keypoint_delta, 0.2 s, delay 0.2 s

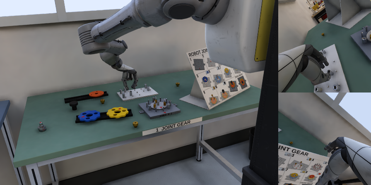R 501 161 1270, 0 100 0, -35 0 94, 104, tips 9 -10 133, 25 112 135, 7 113 135, -11 113 131. L -74 452 1225, 0 100 0, -81 0 -58, 23, tips 15 -31 134, 26 -70 136, 7 -71 135, -11 -44 71. Base. Camera 514, -2 37 93, 100 5 0

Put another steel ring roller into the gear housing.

R500500501t500500500i500500500r500500500 L500525500508501507490501494t501495500i500508500m500505500r499500499 B500500500
